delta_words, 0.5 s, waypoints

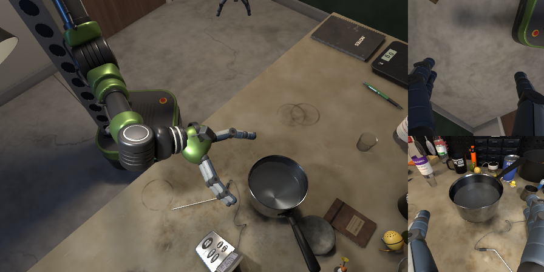R 38 567 278, 85 41 -33, -36 0 -93, 126, tips 0 -85 139, 12 84 141, -12 85 140. L 74 817 1223, 0 100 0, -100 0 1, 126, tips 0 75 145, 12 -74 147, -12 -74 147. Camera 1602, -7 84 54, 100 8 0

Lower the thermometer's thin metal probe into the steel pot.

R left 32 up 18 away 12 tipaway 0 close 1t500500500i500501500m500499500 L right 1 near 1
